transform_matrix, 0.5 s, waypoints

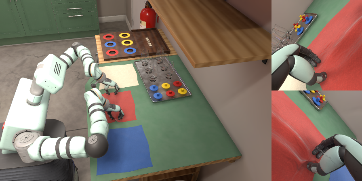R 549 -20 12, 0 1 -100, 100 0 0, 21, tips 13 24 104, 18 57 105, 3 58 105. L 545 180 12, 0 0 -100, -100 0 0, 25, tips 13 -23 103, 18 -61 105, 3 -61 105. Base. Camera 521 -886 943, 12 75 -65, 99 -16 0
right matrix: 0.002 1.000 0.004 0.549 1.000 -0.002 0.006 -0.020 0.006 0.004 -1.000 0.012; gripper: 0.021; thumb: 0.013 0.024 0.104; index: 0.018 0.057 0.105; middle: 0.003 0.058 0.105
left matrix: 0.000 -1.000 0.001 0.545 -1.000 0.000 0.000 0.180 0.000 -0.001 -1.000 0.012; gripper: 0.025; thumb: 0.013 -0.023 0.103; index: 0.018 -0.061 0.105; middle: 0.003 -0.061 0.105
base: 0.000 0.000 0.000

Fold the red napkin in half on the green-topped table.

right matrix: 0.001 1.000 -0.001 0.548 1.000 -0.001 0.004 -0.020 0.004 -0.001 -1.000 0.010; gripper: 0.037; thumb: 0.013 0.014 0.105; index: 0.018 0.065 0.106; middle: 0.004 0.064 0.106
left matrix: 0.000 -1.000 -0.003 0.544 -1.000 0.000 0.000 0.180 0.000 0.003 -1.000 0.010; gripper: 0.033; thumb: 0.013 -0.017 0.105; index: 0.018 -0.063 0.105; middle: 0.003 -0.062 0.105
